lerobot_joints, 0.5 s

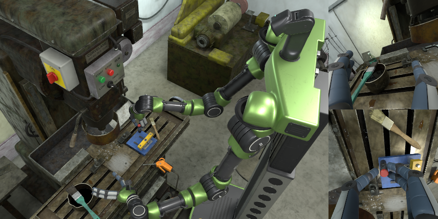R joints -29 29 76 -25 -76 -138, 630 33 74, -4 1 -100, -97 23 4, 17, tips 0 -19 145, 12 16 147, -12 16 147. L joints 45 7 88 73 -90 -15, 602 434 153, 99 -12 0, -11 -89 -44, 126, tips 0 75 145, 12 -74 147, -12 -74 147. Torso joints 767. Base. Camera 147 871 1355, 24 -60 -77, -93 -38 1
{"right_j1.pos": -28.6, "right_j2.pos": 28.9, "right_j3.pos": 76.0, "right_j4.pos": -24.8, "right_j5.pos": -76.1, "right_j6.pos": -138.1, "right_grip.pos": 14, "right_thumb_x.pos": 0.0, "right_thumb_y.pos": -18.6, "right_thumb_z.pos": 145.1, "right_index_x.pos": 11.5, "right_index_y.pos": 16.3, "right_index_z.pos": 146.7, "right_middle_x.pos": -11.5, "right_middle_y.pos": 15.5, "right_middle_z.pos": 146.9, "left_j1.pos": 44.6, "left_j2.pos": 7.1, "left_j3.pos": 88.4, "left_j4.pos": 73.3, "left_j5.pos": -89.9, "left_j6.pos": -15.0, "left_grip.pos": 100, "left_thumb_x.pos": 0.0, "left_thumb_y.pos": 75.3, "left_thumb_z.pos": 145.3, "left_index_x.pos": 11.5, "left_index_y.pos": -74.1, "left_index_z.pos": 146.5, "left_middle_x.pos": -11.5, "left_middle_y.pos": -74.1, "left_middle_z.pos": 146.5, "t1.pos": 767.3, "forward.pos": 0.0, "left.pos": 0.0, "turn_left.pos": 0.0}

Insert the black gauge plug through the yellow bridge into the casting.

{"right_j1.pos": -28.6, "right_j2.pos": 28.9, "right_j3.pos": 76.0, "right_j4.pos": -24.8, "right_j5.pos": -76.1, "right_j6.pos": -138.1, "right_grip.pos": 0, "right_thumb_x.pos": 0.0, "right_thumb_y.pos": -14.4, "right_thumb_z.pos": 144.8, "right_index_x.pos": 11.5, "right_index_y.pos": 10.9, "right_index_z.pos": 146.0, "right_middle_x.pos": -11.5, "right_middle_y.pos": 6.5, "right_middle_z.pos": 146.9, "left_j1.pos": 44.6, "left_j2.pos": 7.1, "left_j3.pos": 88.4, "left_j4.pos": 73.3, "left_j5.pos": -89.9, "left_j6.pos": -15.0, "left_grip.pos": 100, "left_thumb_x.pos": 0.0, "left_thumb_y.pos": 75.7, "left_thumb_z.pos": 145.1, "left_index_x.pos": 11.5, "left_index_y.pos": -74.1, "left_index_z.pos": 146.5, "left_middle_x.pos": -11.5, "left_middle_y.pos": -74.1, "left_middle_z.pos": 146.5, "t1.pos": 767.3, "forward.pos": 0.1, "left.pos": 0.0, "turn_left.pos": 0.0}
